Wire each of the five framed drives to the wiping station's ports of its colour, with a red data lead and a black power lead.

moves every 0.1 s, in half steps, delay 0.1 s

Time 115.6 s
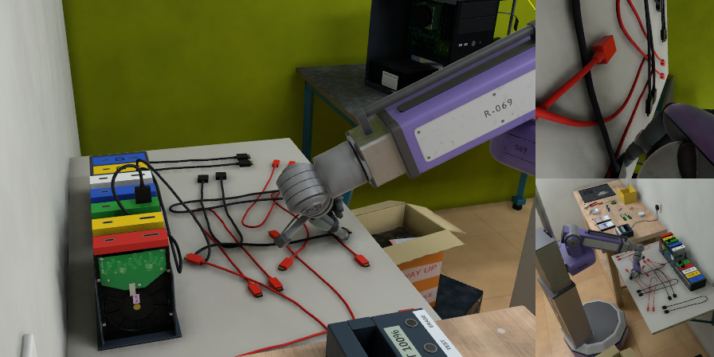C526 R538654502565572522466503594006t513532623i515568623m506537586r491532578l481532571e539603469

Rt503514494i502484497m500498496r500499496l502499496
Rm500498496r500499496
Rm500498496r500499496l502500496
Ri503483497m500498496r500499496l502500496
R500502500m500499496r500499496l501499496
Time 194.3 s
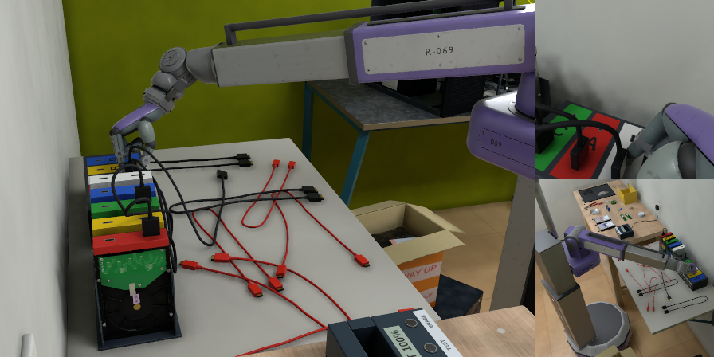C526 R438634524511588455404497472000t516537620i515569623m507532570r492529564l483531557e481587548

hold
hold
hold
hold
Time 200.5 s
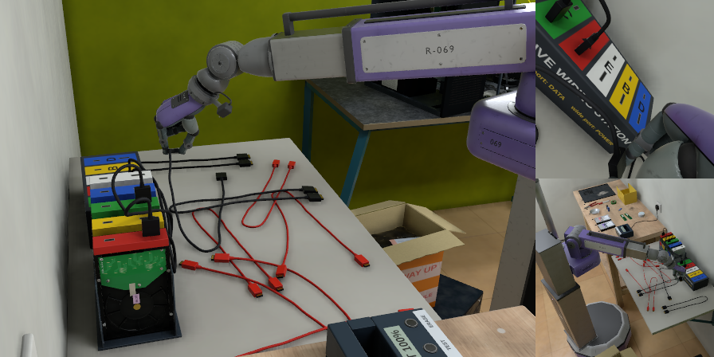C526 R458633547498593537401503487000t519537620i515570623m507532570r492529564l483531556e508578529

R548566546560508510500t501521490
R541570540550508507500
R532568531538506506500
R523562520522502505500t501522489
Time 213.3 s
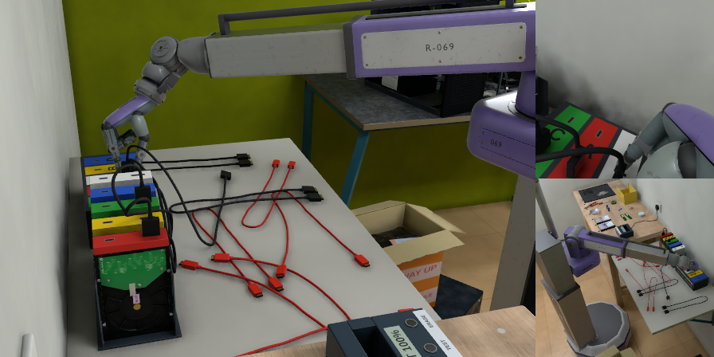C526 R435630523512593464405500468002t516531622i516563622m507533571r492529564l483531556e478581544

R500508500
R495510498
R495510498
hold
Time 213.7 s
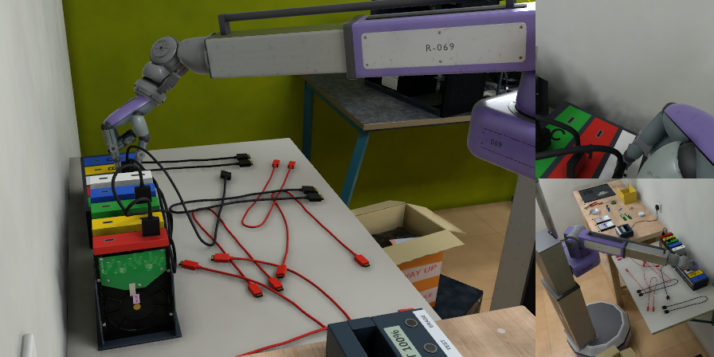C526 R435630523512593464405500468002t516531622i516563622m507533570r492529564l483531556e477581544

R500512500
R503512501
hold
R500512500
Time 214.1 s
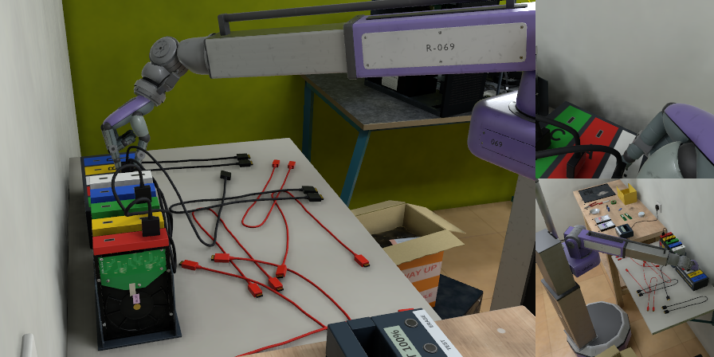C526 R435630523512593464405500468002t516531622i516563622m507533570r492529564l483531556e477582544

R498512501
Rt502536481
hold
hold
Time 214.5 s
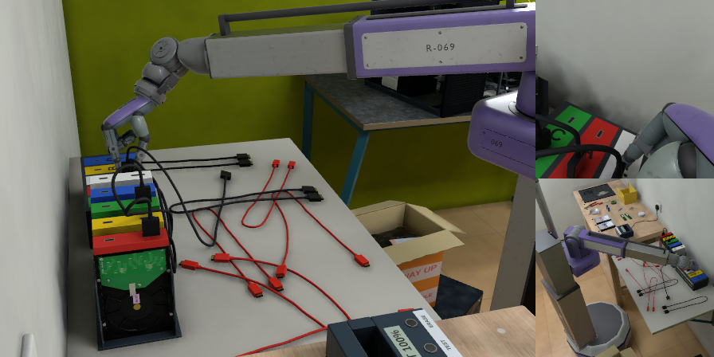C526 R435631523512593464405500468002t516531622i516563622m507533570r492529564l483531556e477582544

hold
R501514502t503539478i507461481
R502514504i507460481
R499514503502494499500i507460480
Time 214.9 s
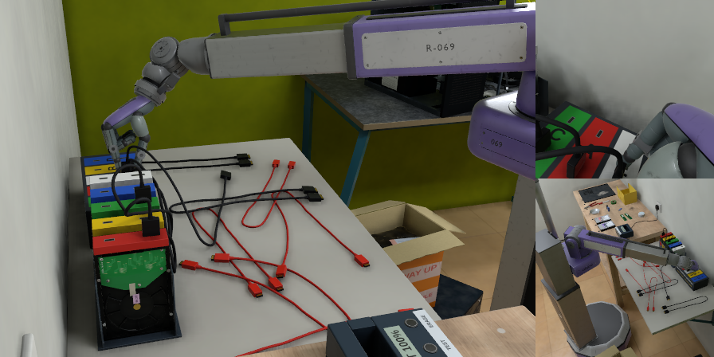C526 R435630523512593464405500468002t516531622i516563622m507533570r492529564l483531556e477582544

R498514501502488499500
R501516502502488499500
hold
R504516503501504497500t505540477
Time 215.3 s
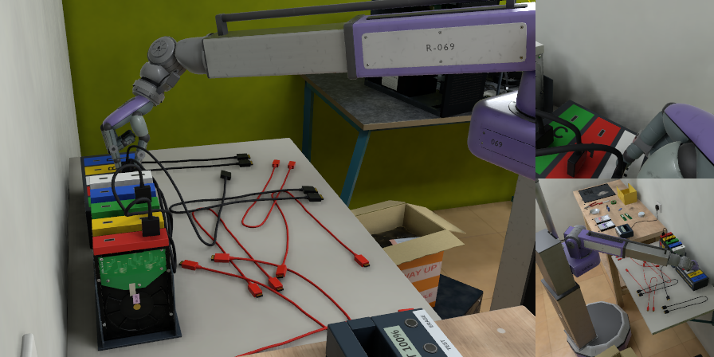C526 R435631523513593465407499463002t516531622i517563622m507533570r492529564l483531556e476582545

R503518501501512497500
R503518501502516499500
R503516501502514499500
R501516502
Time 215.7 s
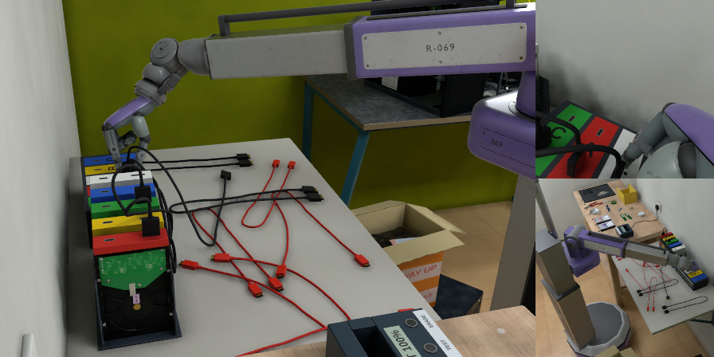C526 R436631523511592464405499469002t517531622i517564623m507533570r492529564l483531556e478582545

R501518502
R500518500504494498500
R497518499504488498500
R497516499502484499500
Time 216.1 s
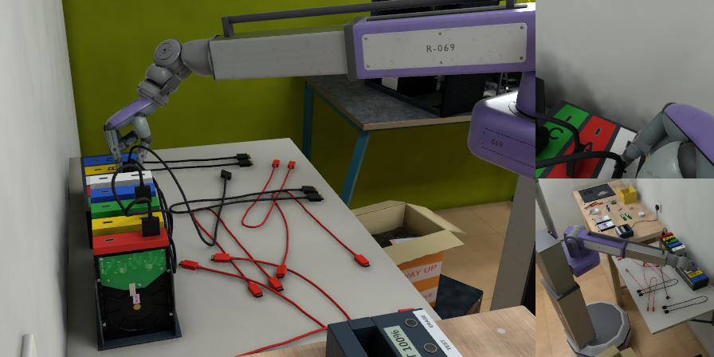C526 R436631523510592463404499472002t516531622i517563623m507533570r492529564l483531556e479582544

R497518499501484497500
hold
R500518500
R501518502502504499500
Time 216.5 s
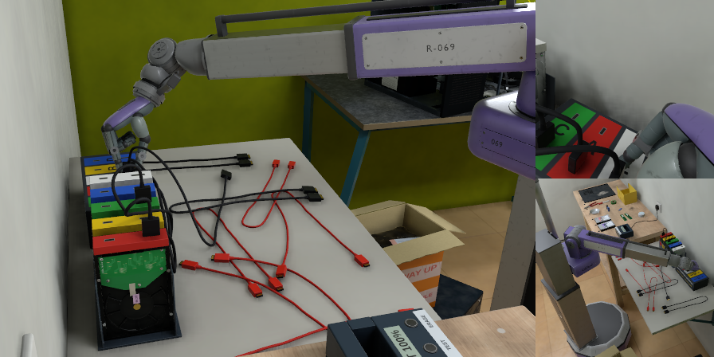C526 R435631523514592465407499462002t519531622i517563622m507533570r492529564l483531556e476583546

R501518502502510499500
R500518500504514498500
R499518498503514496500
R499518498503510496500
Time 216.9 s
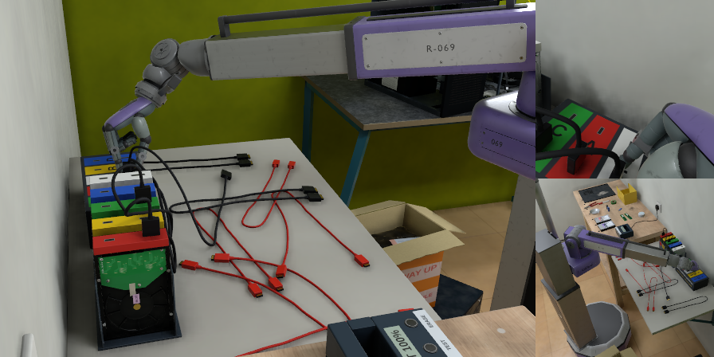C526 R436631523512592464406499466002t518531622i517563622m507533570r492529564l483531556e478583545

R500520500502504499500
R500520500502494499500
R497520499502488499500
hold
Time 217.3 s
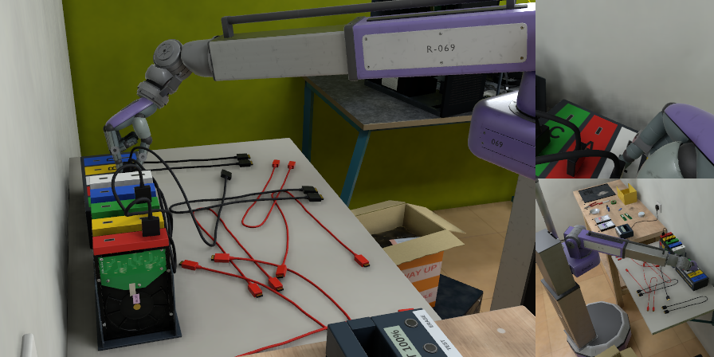C526 R436632523510593464405499470002t518531622i517563622m507533570r492529564l483531556e479583544

hold
hold
R498518501503498496500t503542475i507459479
R497520504i507458478
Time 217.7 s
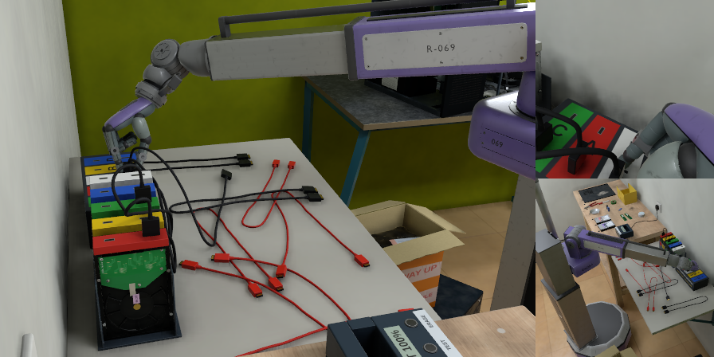C526 R436632523512593464406499466002t518531622i517563622m507533570r492529564l483531556e477583545

R496520502501492497500
R498522501501488497500t504543474
hold
R500522500
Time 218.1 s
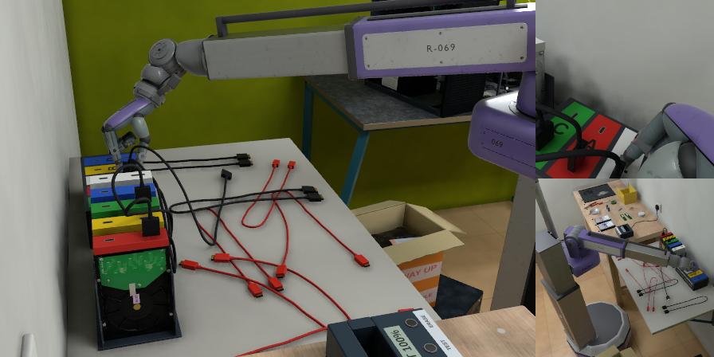C526 R436632524514592464408499462002t519531622i517563622m507533570r492529564l483531556e476583546

R500522500504504498500
R502522499504512498500
R502522499504516498500
R499522498501516497500
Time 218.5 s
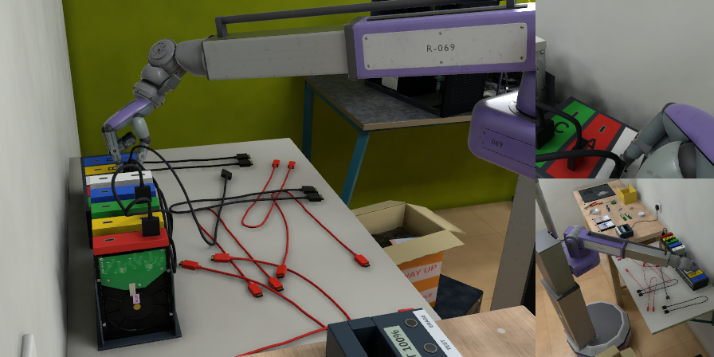C526 R436632524513593465407499462002t519531622i517563622m507533570r492529564l483531556e476583546

R500522500
R500524500
R500524500504496498500
R497522499504490498500
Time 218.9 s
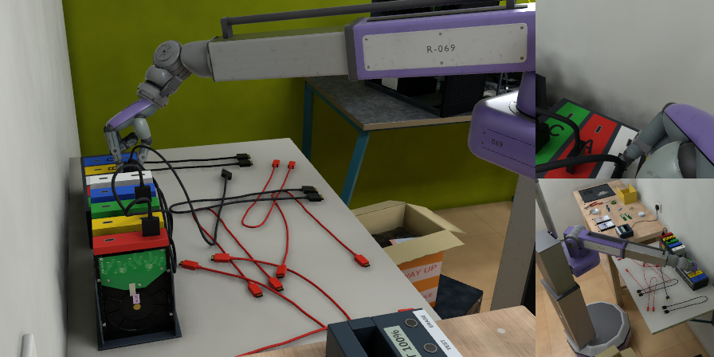C526 R436632524510592463405499470002t518531622i517563622m507533570r492529564l483531556e479583545

R497522499503490496500
hold
R499522498
hold
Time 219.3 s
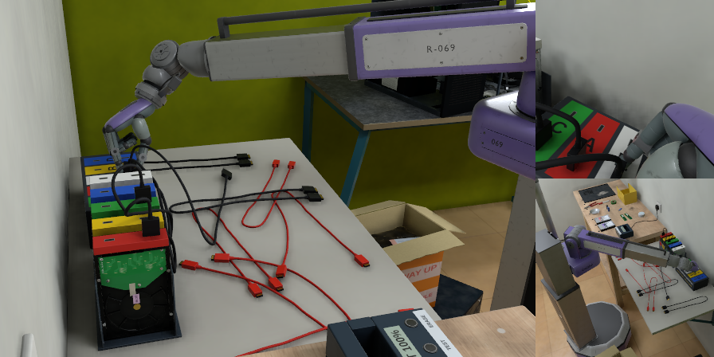C526 R436632524512593464406499465002t518531622i517563622m507533570r492529564l483531556e477584546

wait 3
R496522497504494498500
R496522497504488498500
hold
R499524498501496497500
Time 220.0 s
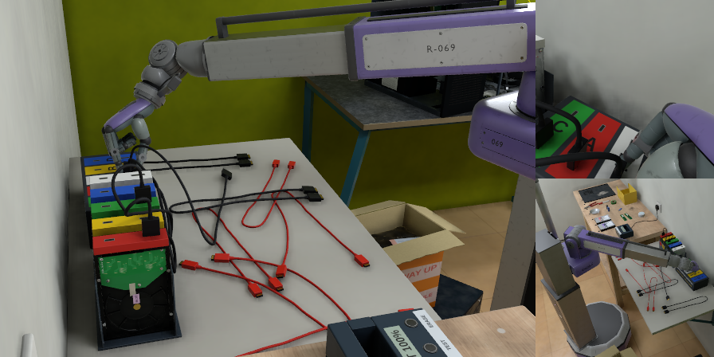C526 R435632524513593465408499462002t519531622i517563622m507533570r492529564l483531556e476584546

R502524499501504497500
R502522499501512497500
R501522497503516496500
R499522498503514496500
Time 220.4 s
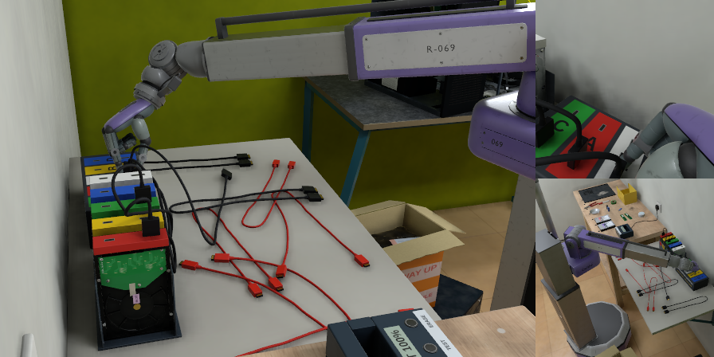C526 R436633524513592464407499464002t519531622i516563622m507533570r492529564l483531556e476584546

R499522498503510496500
R499524498
R499524498504496498500
R499524498502488499500
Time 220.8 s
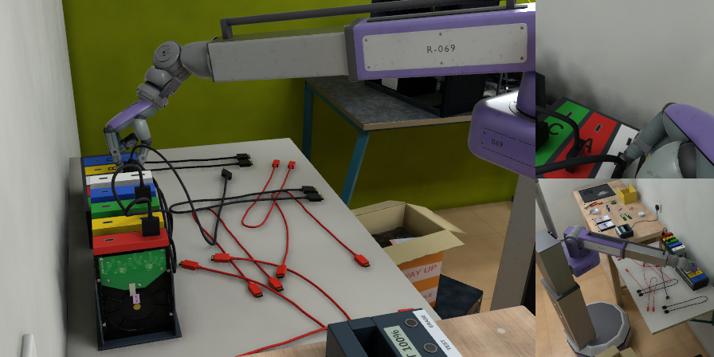C526 R436633524511593464405499470003t518531622i517563622m507533570r492529564l483531556e478584545

R497522499501490497500
hold
R499522498
hold
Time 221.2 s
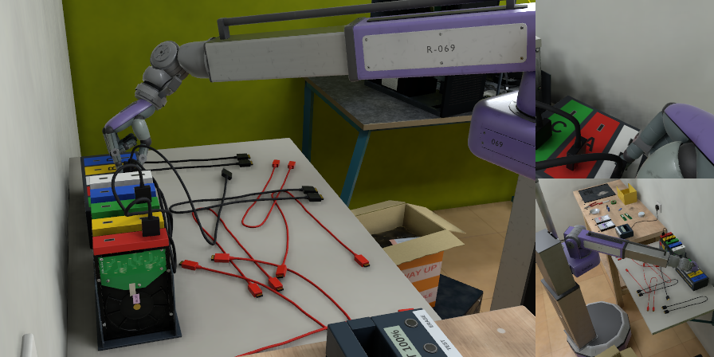C526 R436633524512593464406499465003t518531622i517563622m507533570r492529564l483531556e477584546

hold
R498522496
R496520497
R496520497503496496500
R496520497503494496500
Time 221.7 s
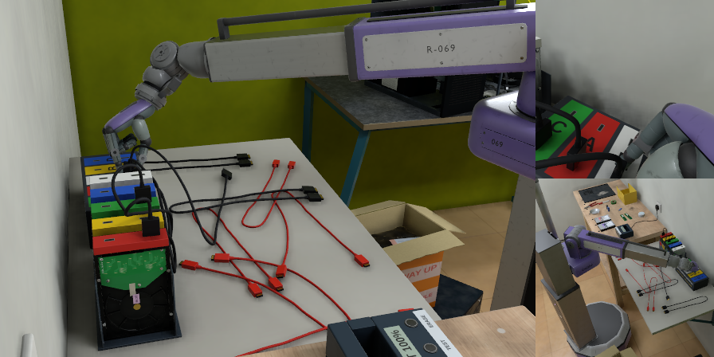C526 R435633524512592464406499465003t518531622i517563622m507533570r492529564l483531556e477584546

R496520495504494498500
R494520496502496499500
R494522496501500497500
R496522497501508497500
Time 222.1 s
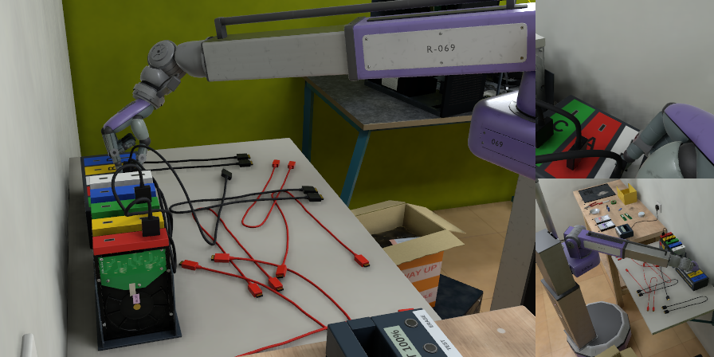C526 R435633524513593465407499462003t519530622i516563622m507533570r492529564l483531556e475584546

R498518496502512499500
R499514498502512499500
R499514498502508499500
Rt503541475
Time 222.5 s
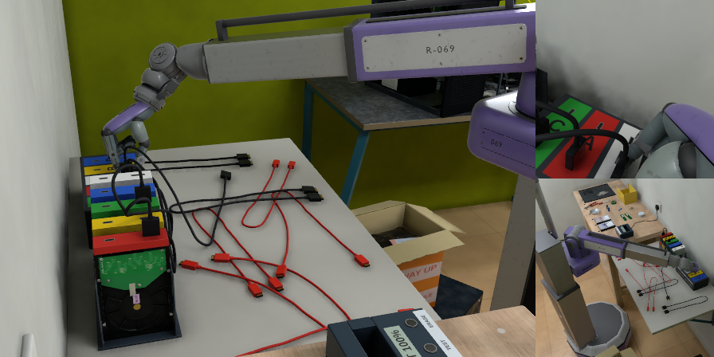C526 R435634524512593464406500467001t519532621i516563622m507533570r492529564l483531556e477584545

R501514497501494502500
R501514497500488500500
Rt503540476
R502514499502498499500
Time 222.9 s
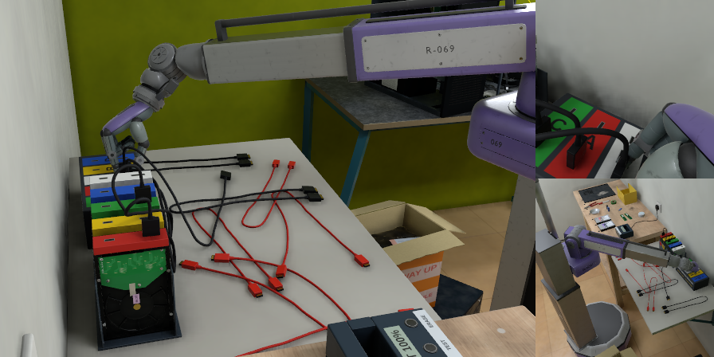C526 R434634523513593464406500465001t519533621i516565623m507533570r492529564l483531556e476584545

hold
R504514498502502499500
hold
Rt503539477
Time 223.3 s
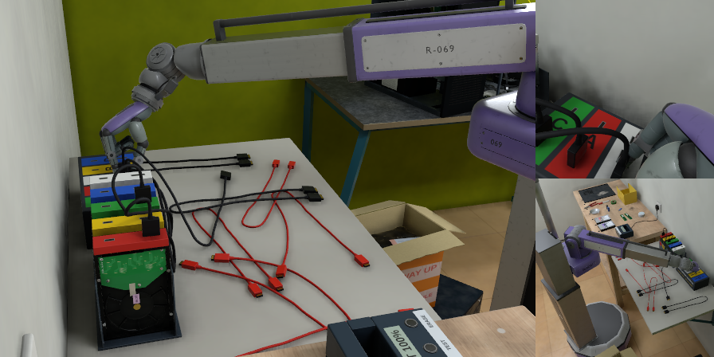C526 R434634523513593465406500465001t519533621i516565623m507533570r492529564l483531556e476584545

hold
R504514500502496499500
R504514500502492499500
R504516500501490497500t503537478
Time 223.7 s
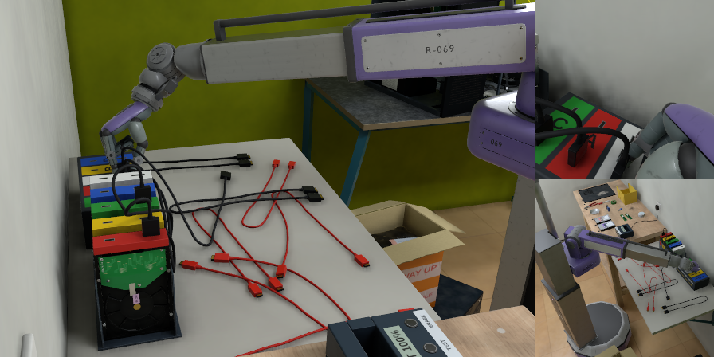C526 R434634523513593465407499464000t519534621i516566623m507533570r492529564l483531556e476584545

R504516498501492497500
R504516500501498497500t503538476
R506516499501506497500
R506516499501512497500
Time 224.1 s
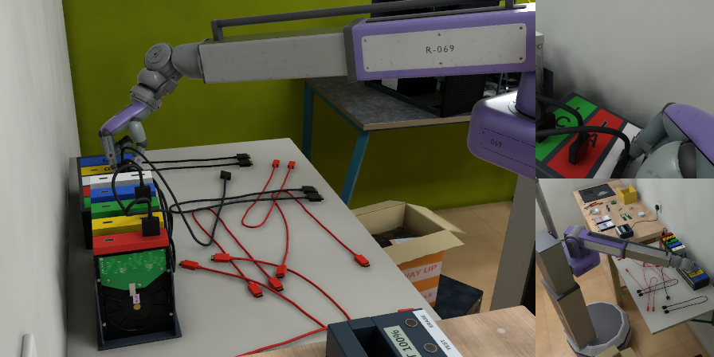C526 R434634524514593465408499462000t519534621i516566623m507533570r492529564l483531556e474585546

R506516499501514497500
R506516499501512497500
R506518499
R506518499502498499500
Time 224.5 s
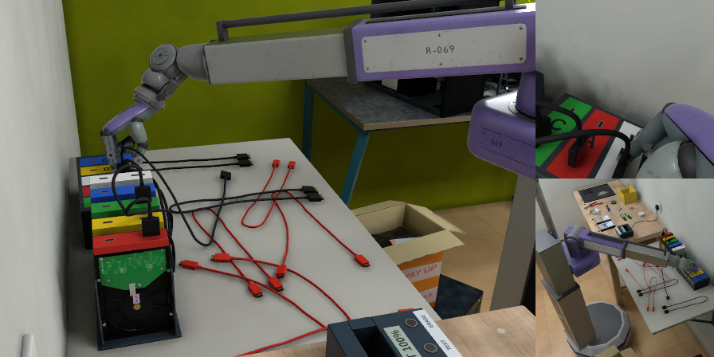C526 R434634523511593464405499469000t517536620i516568623m507533570r492529564l483531556e477585545

R504518500502490499500
R504518500503486496500
R504518500503486496500
hold
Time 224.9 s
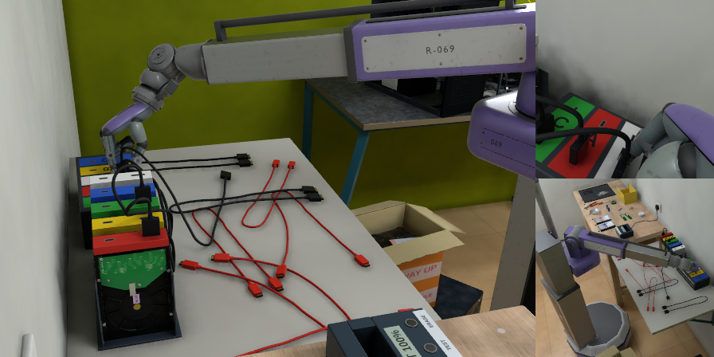C526 R434634523512593465407499464000t518536620i516568623m507533570r492529564l483531556e476585545

R506518499501500497500
hold
R506518499502502495500
hold
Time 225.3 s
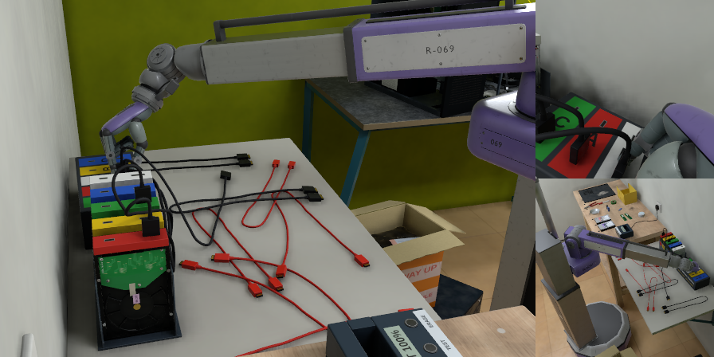C526 R434634523512593465407498463000t518536620i516568623m507533570r492529564l483531556e476585546

hold
R504512500t502529484i506463486
R502508499t500511496i501487498
R502504499t500499500i500501500r500500501l499500500
R500502500r499500500l499500500
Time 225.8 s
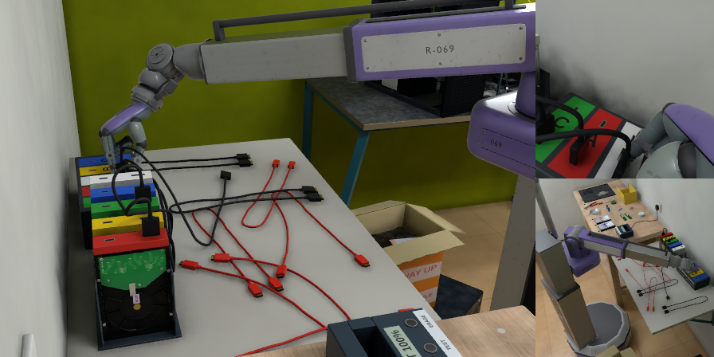C526 R434634523513593465407499464000t518535620i515568623m507533570r492529564l483531556e475585546

R499500498i500501500r500500499l501500500
R499498498t500500499i500501500r500500499l501500500
R499498498t500498499i500503500
Rt499494500i500505500m500500504r500500503l500500502
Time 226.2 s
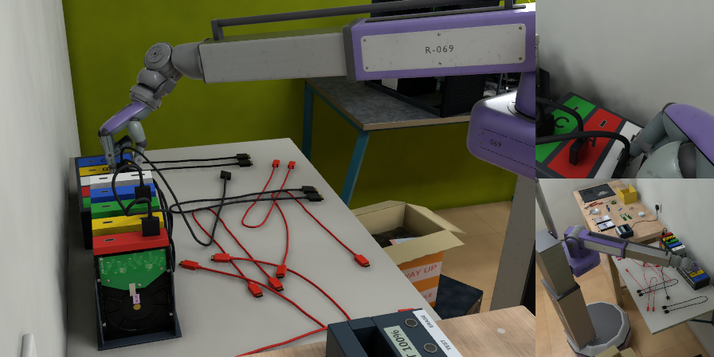C526 R434634523514593465407500463004t518533621i516570623m507533570r492529564l483531556e474584545

Rt498490501i500506500m500501507r500499506l500500508
Rt498493501m499502512r499501509l500499508
R500492500t498497501i499501500m499502507r499501507l500500506
R501486502t498499501i499499500m500502506r499501505
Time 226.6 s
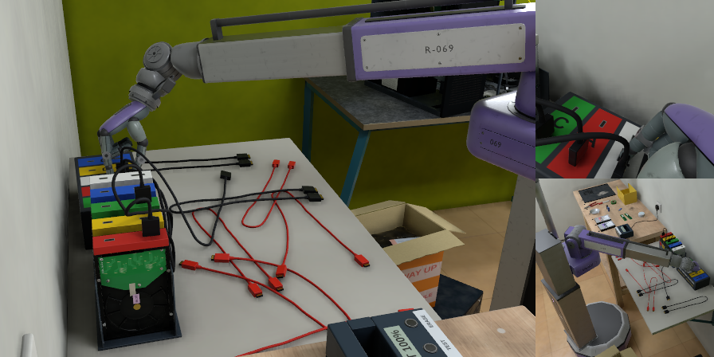C526 R434634523514593465407501463014t517525621i516576623m507533577r492529570l482530562e474584545

R500476504i500497500m500501503r500501503l500501502
R499466507i500497500m500501503r500501503l500501502
R496450511i500497500m500501503r500502503l500502506
R497440512i500497500m500501503
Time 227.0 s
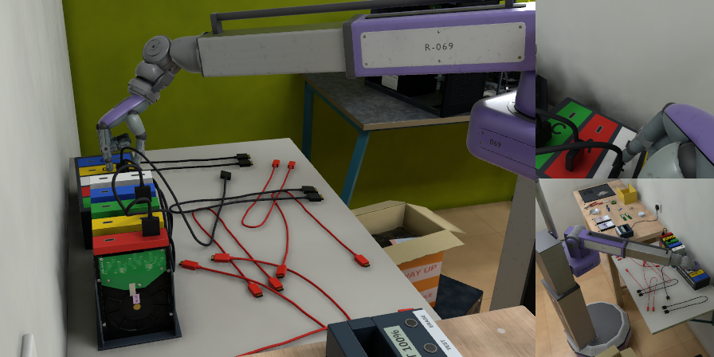C526 R433630524514593465407501463016t515524622i515574623m506535582r491530575l482531565e474580546

R498454510
Rm500501502
R500496500
hold
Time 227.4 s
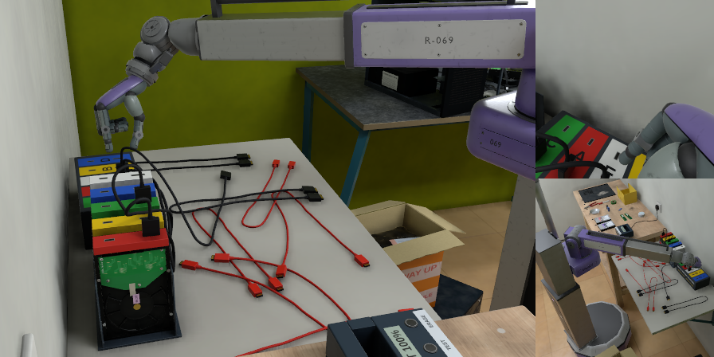C526 R432621526514593466407501463014t515524622i515571623m506536586r491532578l482532570e473573548

hold
R522482501505508497500t500502500i500498500
R546470505513516494500
R573472505525530488500
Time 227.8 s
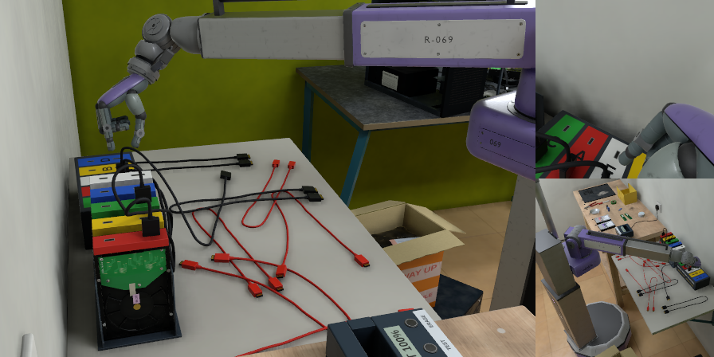C526 R435620526514593467406503466013t515525622i515570623m506537587r491532578l482532570e474572547

R587486507536542483500
R596498506541548479500
R598506507541550479500
R599512509543550478500
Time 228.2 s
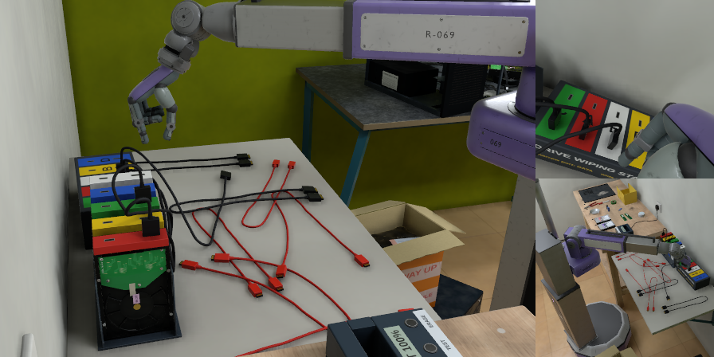C526 R449617528518597482402516491012t515526622i515569623m506537587r491532578l482532570e491564535

R601514508544550477500
R599518509544550477500
R600522510543550478500
R600524510543550478500
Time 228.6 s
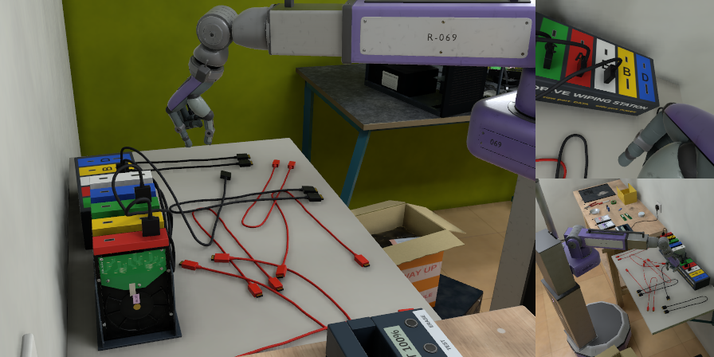C526 R469620531529596501409527531012t515526622i515569623m506537587r491532578l482532570e505563519

R601528512544550477500
R601530512544550475500
R601534512544552475500
R599538513542550476500
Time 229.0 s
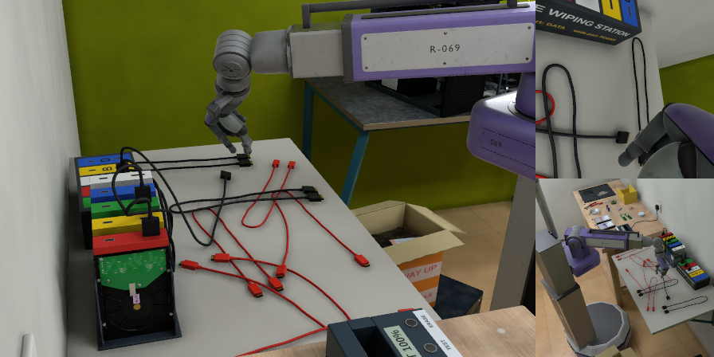C526 R492626534548587515433525570012t515526622i515569623m506537587r491532578l482532570e513570506

R599542513543550478500
R600548515542550476500
R595552513540546477500
R580556511531536481500
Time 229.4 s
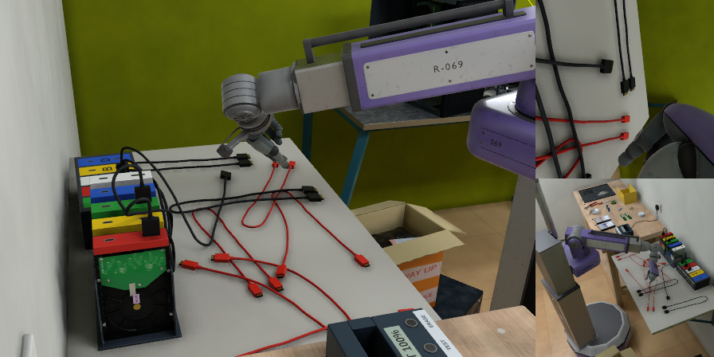C526 R510633536563576518460512591012t515526622i515569623m506537587r491532578l482532570e516583500

R562556509521524488500
R540552505510514493500
R523544502
R509528500
